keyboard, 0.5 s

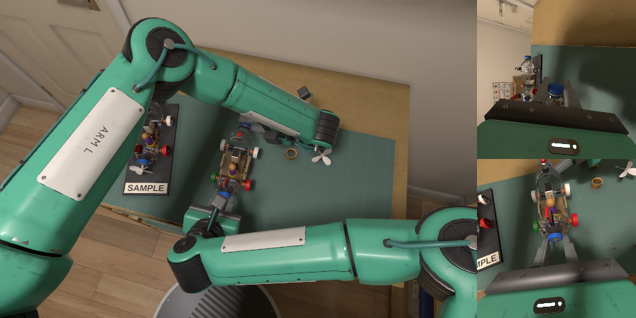R -52 629 148, 17 71 68, 97 0 -25, 27. L 7 632 363, -79 49 38, 48 87 -13, 30. Base. Camera 700, -2 93 38, 100 3 0

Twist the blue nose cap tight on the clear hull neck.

R> x27 L> a2 r2 k8 l30 x5
